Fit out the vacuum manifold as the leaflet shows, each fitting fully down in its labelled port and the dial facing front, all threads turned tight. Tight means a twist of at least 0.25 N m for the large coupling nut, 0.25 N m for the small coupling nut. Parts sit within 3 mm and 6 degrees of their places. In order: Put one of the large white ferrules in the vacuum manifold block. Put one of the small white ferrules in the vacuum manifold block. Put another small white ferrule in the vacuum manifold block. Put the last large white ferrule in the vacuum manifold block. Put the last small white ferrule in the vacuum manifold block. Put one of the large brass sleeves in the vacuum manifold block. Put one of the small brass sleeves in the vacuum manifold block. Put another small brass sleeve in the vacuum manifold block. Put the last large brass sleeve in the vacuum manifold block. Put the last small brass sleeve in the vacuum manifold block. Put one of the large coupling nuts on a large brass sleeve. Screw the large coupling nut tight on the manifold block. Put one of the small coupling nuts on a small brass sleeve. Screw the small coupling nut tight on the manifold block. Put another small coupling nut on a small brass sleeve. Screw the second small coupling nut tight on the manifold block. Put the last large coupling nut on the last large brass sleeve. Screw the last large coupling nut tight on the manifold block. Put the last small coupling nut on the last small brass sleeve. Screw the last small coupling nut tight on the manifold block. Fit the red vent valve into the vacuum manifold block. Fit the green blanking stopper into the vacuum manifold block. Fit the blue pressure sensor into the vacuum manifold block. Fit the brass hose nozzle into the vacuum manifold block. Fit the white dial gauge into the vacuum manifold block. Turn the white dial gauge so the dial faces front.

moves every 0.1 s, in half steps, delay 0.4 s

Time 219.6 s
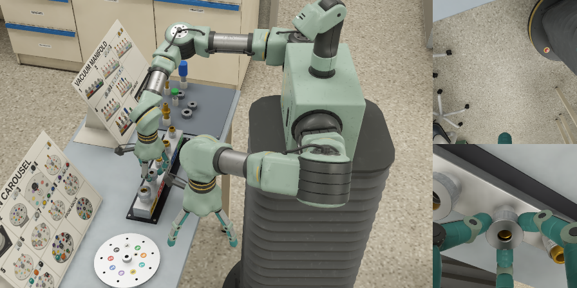C543 R449813557500600500535500594030t500477646i520511646m480511646e474732619 L492758459500600500501500600142t500582647i571459647m429459647e547676422

R504496502500652500500
R504496502500652500500
R504496502500652500500
R504496502500654500500
R504496502500654500500
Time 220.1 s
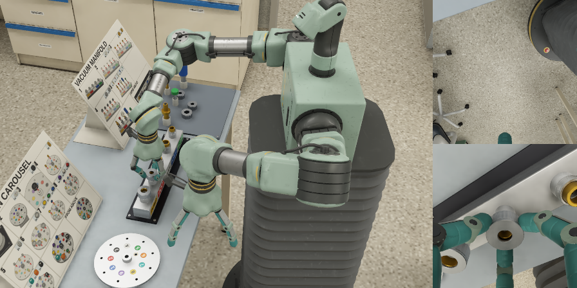C543 R449813557500600500599500517030t500477646i520512646m480511646e475739621 L492759459500600500501500600142t500582647i571459647m429459647e547675422

R504496502500654500500
R504496502500652500500
R504496502500652500500
R504496502500652500500t500514494i481489490m519489490
R504496502500654500500t500513494i483490491m516490491
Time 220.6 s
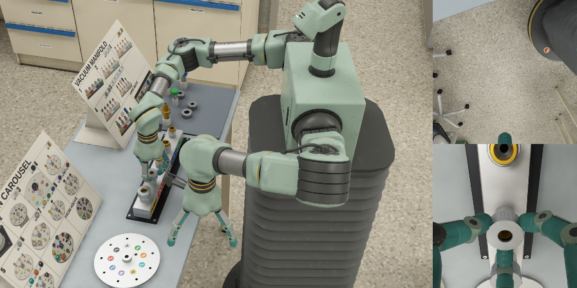C543 R449813557500600500572500431030t500477646i520512646m480512646e476746622 L492758459500600500501500600142t500582647i571459647m429459647e547675422

R504496502500646500500t500515494i481489490m519489490
R502496502500608500500t500517492i478488488m521487488
hold
hold
Rt500516492
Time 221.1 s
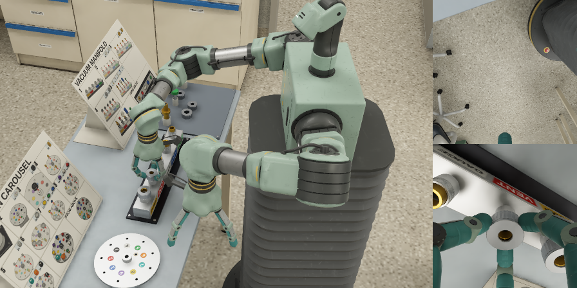C543 R449813557500600500467500406030t500477646i520512646m480512646e478754621 L492758459500600500501500600142t500582647i571459647m429459647e547675422

hold
hold
Rt500512495i483491492m516490492
R504496502500492502500t500504499i494497498m506496498
R504496502500452502500t500499500i501500500m499500500e496494500
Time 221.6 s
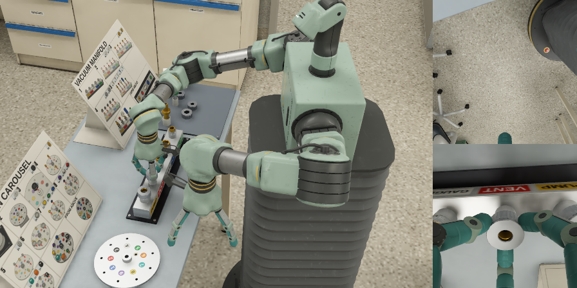C543 R449813557500600500428500431030t500477646i520512646m480512646e479757621 L492758459500600500501500600142t500582647i571459647m429459647e547675422

R504496502500408500500t500498500i502501500m498501500
R502498502500372500500t500497500i503501500m498502500
R502498502500356500500m498502500
R502498502500350500500
R502496502500348500500t500498500i502501500m498501500
R504496502500348500500t500498500
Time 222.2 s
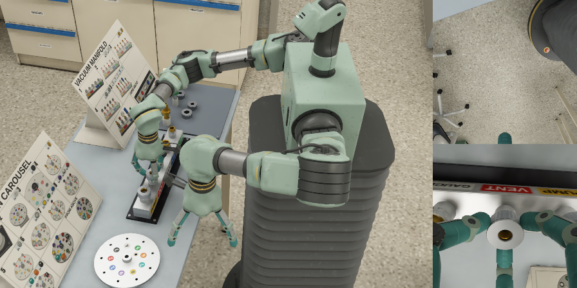C543 R449813557500600500442500418034t500475646i522513646m478512646e479757621 L492759459500600500501500600142t500582647i571459647m429459647e547676422

R504496502500348500500t500498500
R502498502500348500500m499501500
R502498502500348500500
R502498502500348500500
R502496502500348500500
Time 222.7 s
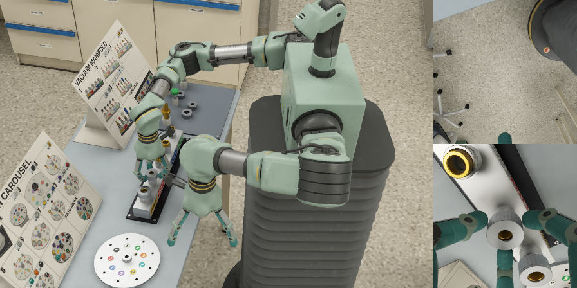C543 R449813557500600500538500408040t500472646i525514646m475514646e477748622 L492758459500600500501500600142t500582647i571459647m429459647e547676422

R502496502500348500500t500499500
R504496502500348500500
R504496502500348500500
R504498502500346500500
R502498502500346500500
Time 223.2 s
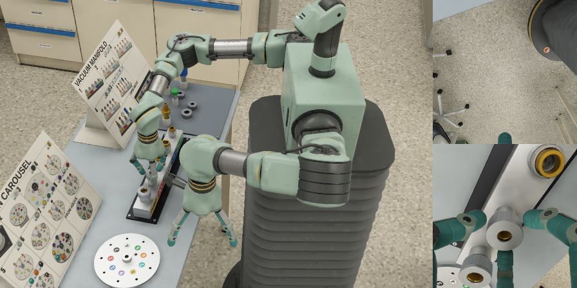C543 R449813557500600500599500486042t500471646i525515646m475515646e475740621 L492758459500600500501500600142t500582647i571459647m429459647e547676422

R502498502500346500500
R502498502500348500500
R502496502500348500500
R502496502500348500500
R502496502500348500500
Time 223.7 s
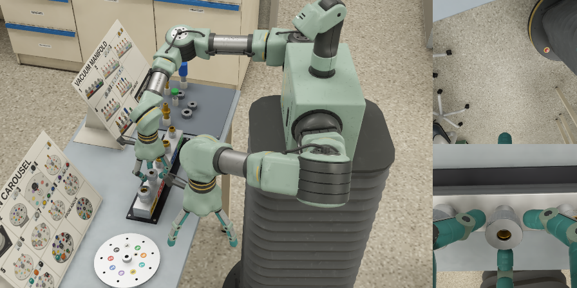C543 R450813557500600500562500578043t500470646i525515646m475515646e474733620 L492758459500600500501500600142t500582647i571459647m429459647e547676422

R502498502500348500500
R504498502500348500500
R504498502500346500500
R502498500500346500500t500503500i497498500m503498500
R502498502500346500500t500504500i496498500m504497500
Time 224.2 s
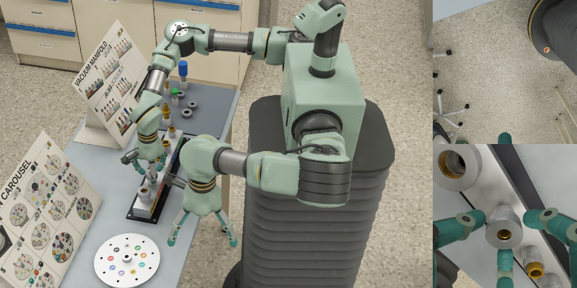C543 R449813557500600500474500596043t500470646i525515646m475515646e474727618 L492758459500600500501500600142t500582647i571459647m429459647e547676422

R502496502500356500500t500504500i496498500
R502496502500394500500t500504500i496498500m504498500
R504496502500448500500t500504500i500499500m504498500
R504498502500522500500t500499500i499499500m501500500
R502498502500584500500t500507497i489493495m510494495
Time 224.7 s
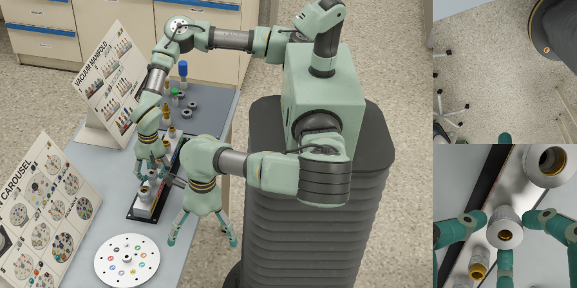C543 R449813557500600500403500526040t500471646i524514646m476514646e474723616 L492758459500600500501500600142t500582647i571459647m429459647e547676422

R502498502500624500500t500515493i479488489m519489489e499524506
R502498502500642500500t500513495i481490491m517489491
R504496502500650500500t500513495i482491491
R504496502500652500500i481491491m517489491
R504496502500654500500t500515494i480490490m519488490
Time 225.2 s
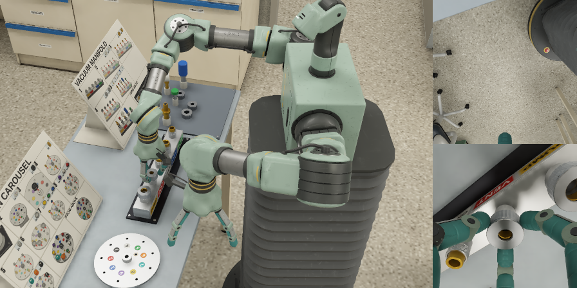C543 R449813557500600500402500482034t500475646i522513647m479513647e474722615 L492758459500600500501500600142t500582647i571459647m429459647e547676422

R504496502500654502500t500517492i477489487m521487488
R502496502500654502500t500518491i475487485m523486486
R502496502500652502500
R502496502500652500500i476487486
R502496502500652500500i475487486m523485486
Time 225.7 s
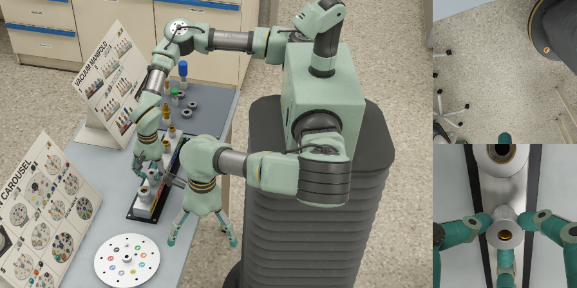C543 R449813557500600500437500578030t500476646i521511646m481512646e474727617 L492758459500600500501500600142t500582647i571459647m429459647e547676422

R502496502500654500500
R502496502500654502500
R502496502500654502500
R502496502500652502500
R502496502500652500500e505544505
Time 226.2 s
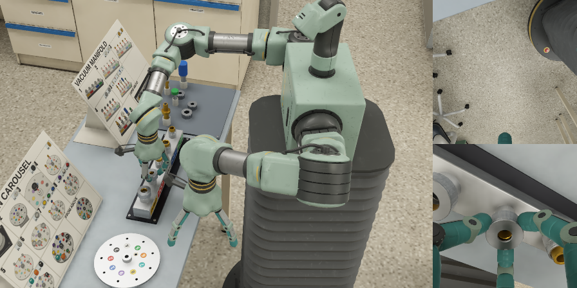C543 R449813557500600500535500594030t500477645i520511646m481512646e474732619 L492758459500600500501500600142t500582647i571459647m429459647e547676422

R502496502500654500500
R502496502500654500500
R501496504500654500500
R501496504500654502500
R501496504500654502500
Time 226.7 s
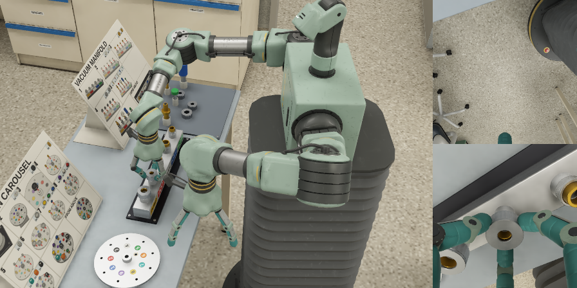C543 R449814557500600500598500517030t500477645i520511646m480512646e475738621 L492758459500600500501500600142t500582647i571459647m429459647e547676422

R504496502500652500500
R504496502500652500500
R502496502500652500500
R504496502500654500500
R504496502500654500500
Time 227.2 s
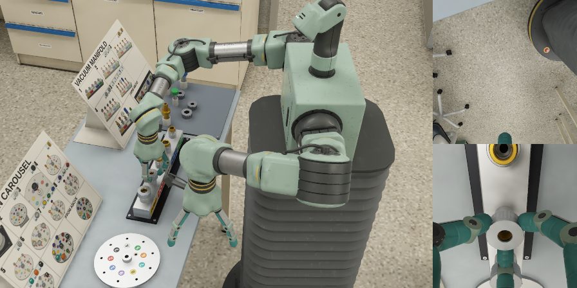C543 R449814557500600500572500431030t500477645i520511646m480512646e476746622 L492758459500600500501500600142t500582647i571459647m429459647e547676422

R504496502500646500500
R504496502500606500500
R504496502500562500500
hold
hold
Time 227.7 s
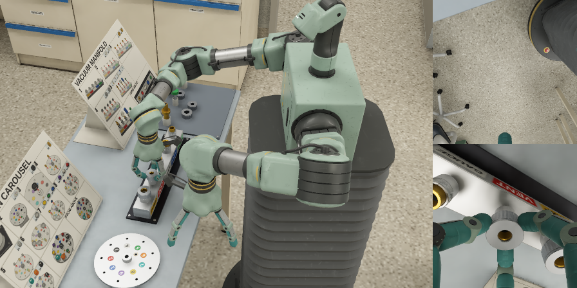C543 R449814557500600500476500403030t500477645i520511646m481512646e478754621 L492758459500600500501500600142t500582647i571459647m429459647e547676422

hold
hold
Rt500514494i481490490m519489490
R503496504500490500500t500505498i493496497m507496497
R503496504500452500500t500499500i501500500m499500500
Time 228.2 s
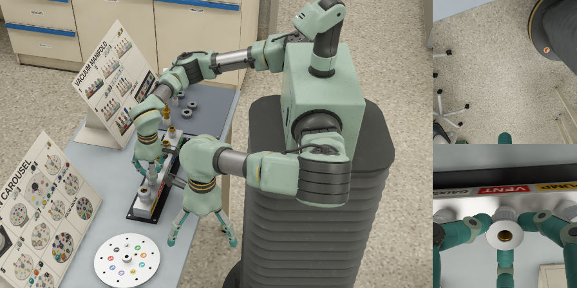C543 R449814557500600500427500431030t500477645i520511646m481512646e479758621 L492758459500600500501500600142t500582647i571459647m429459647e547676422

R502496502500408500500t500498500i502501500m498501500
R502496502500374500500t500497500i503501500m498501500
R502498502500358500500t500497500
R502498502500352500500m500501500
R502498502500350500500t500500499
R502496502500350500500t500500501i502501500m499501500
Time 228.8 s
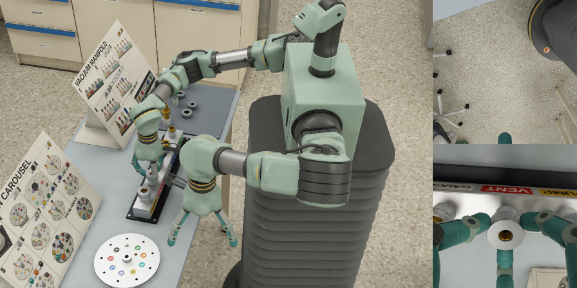C543 R450814557500600500442500418034t500476645i522513646m478513646e479756621 L492758459500600500501500600142t500582647i571459647m429459647e547676422

R502496502500350500500t500500501
R502496502500350500500t500499501m498501500
R504496502500348500500t500498500
R504498502500348500500t500498500m498500500
R504498502500348500500
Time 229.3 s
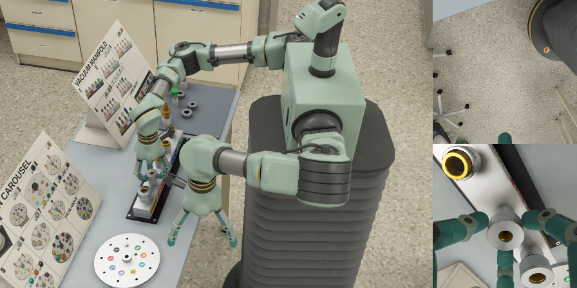C543 R449814557500600500537500407038t500473645i524514646m477514646e477748622 L492758459500600500501500600142t500582647i571459647m429459647e547676422

R502498502500350500500
R502498502500350498500
R502496502500350500500
R502496502500350500500
R504496502500348500500
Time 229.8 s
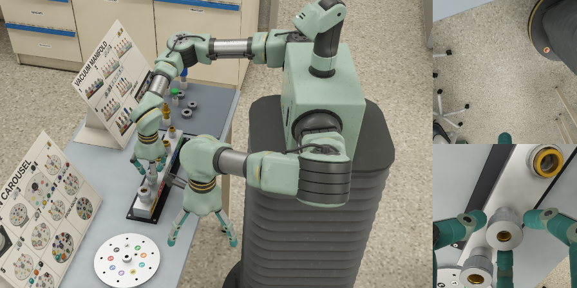C543 R449814557499600500599501484042t500471646i525515646m475515646e475740621 L492758459500600500501500600142t500582647i571459647m429459647e547676422

R504496502500348500500
R502498502500348500500
R502498502500350500500
R502498500500350500500
R502496502500350500500
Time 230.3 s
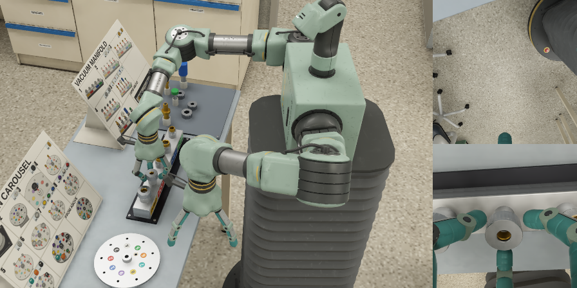C543 R449813557500600500565500576042t500471646i525515646m474514646e474733620 L492758459500600500501500600142t500582647i571459647m429459647e547676422

R502496502500348500500
R502496502500348500500t500503500i497498500m503499500
R504498502500348500500t500504500i496498500m504498500
R504498502500356500500
R502498502500394500500t500504500i496498500m504498500
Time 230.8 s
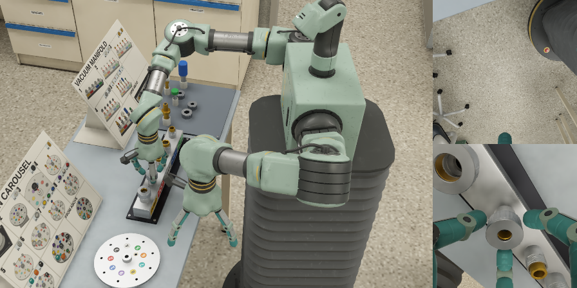C543 R449814557500600500468500595042t500471646i525515646m474514646e474727618 L492758459500600500501500600142t500582647i571459647m429459647e547676422

Rt500499500i501500500m504498500
R502498502500474500500i501500500m504498500
Rt500504499i494496498m504497498
Rt500512496i485491494m513493494
Rt500515494i481489491m516491491
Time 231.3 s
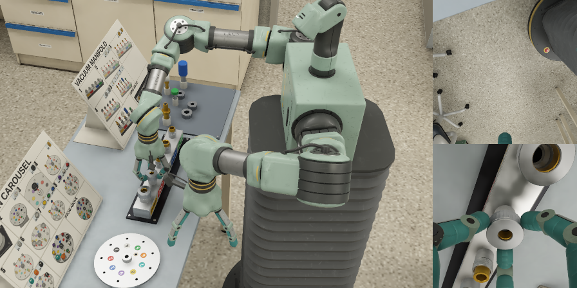C543 R450813557500600500404500527035t500475646i522513647m478513646e474723616 L492758459500600500501500600142t500582647i571459647m429459647e547676422

Rt500515494i480488490m519490490
hold
R504496502500508500500t500515493i480488489m519489489
R504496502500542500500m520489489
R502496502500582500500t500516493i479488488e500520504
R502496502500614500500m521488488
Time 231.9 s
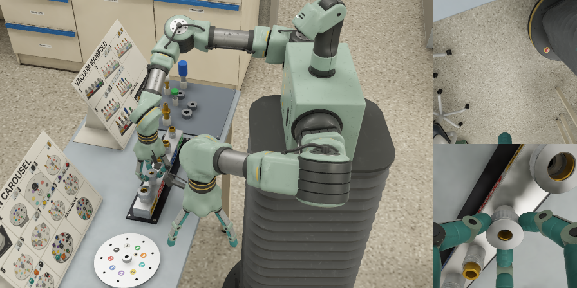C543 R449814557500600500401500516030t500476646i520512646m480511646e474723616 L492758459500600500501500600142t500582647i571459647m429459647e547676422

R502496502500630500500i478487488
R502496502500636500500t500517492i477487487
R502496502500640500500m522488487
R502496502500640500500t500518492m523487487
R502496502500640502500i476486486m523487486
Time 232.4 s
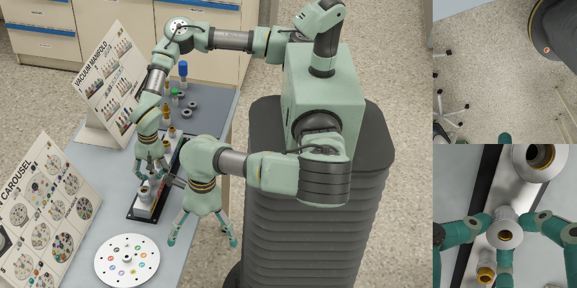C543 R449814557500600500412500548030t500477646i520512646m481511646e474725617 L492759459500600500501500600142t500582647i571459647m429459647e547676422

R502496502500638502500t500519491m524487486
R502496502500638500500t500520491i475485485m525486485
R502496502500640500500
R502496502500640500500t500521490i474485484m526486484
R502496502500640500500
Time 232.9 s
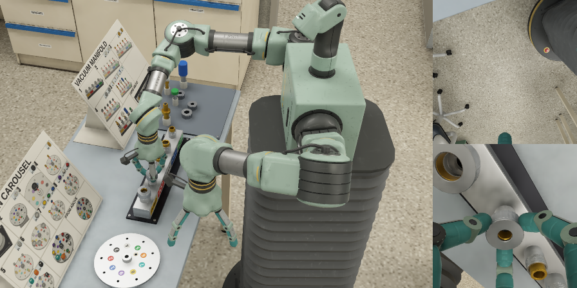C543 R450814557500600500486500599030t500477646i520512646m481511646e474729618 L492758459500600500501500600142t500582647i571459647m429459647e547676422

R501496504500638500500
R501496504500638500500
R501496504500640500500
R501496504500640500500
R501496504500636500500
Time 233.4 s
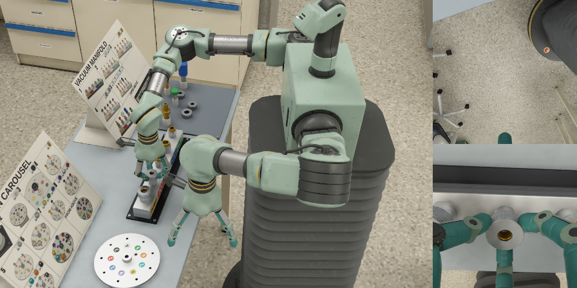C543 R450814557500600500566500576029t500477646i520512646m481511646e474734620 L492758459500600500501500600142t500582647i571459647m429459647e547676422

R503496504500620500500
R503496504500604500500e506532503
R503496504500590500500
R503496504500582500500
R503496504500578500500
